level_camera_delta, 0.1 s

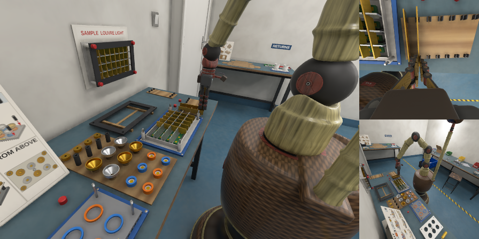R 153 366 794, 0 100 0, 28 0 96, 2. Base. Camera 412, 4 50 86, 100 -7 0

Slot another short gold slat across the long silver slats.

R500471499500500500498 B500500500
